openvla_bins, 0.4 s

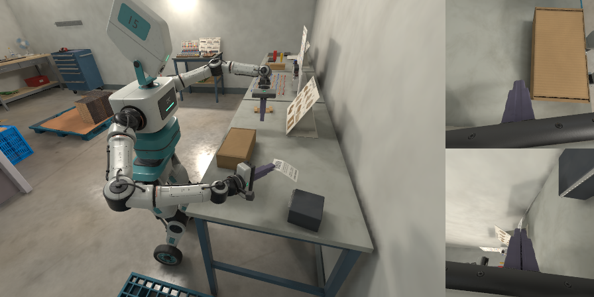R 194 75 816, 80 -27 53, -4 86 50, 0. L 223 -167 1154, -4 99 16, -99 -6 10, 0. Base. Camera 699, -6 -82 -57

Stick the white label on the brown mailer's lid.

115 97 174 127 120 123 0 158 125 126 145 143 127 0 128 128 128
